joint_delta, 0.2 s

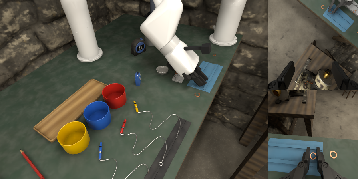R joints 100 30 -39 130 162 23 -145, 352 110 30, 41 62 -67, 83 -55 0, 17. L joints -30 -19 24 135 19 61 -107, 453 324 229, 6 -15 -99, -100 2 -7, 89. Camera 834 -130 470, -72 0 -69, 8 99 -9

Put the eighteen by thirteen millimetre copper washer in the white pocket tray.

R504491497502498492499499
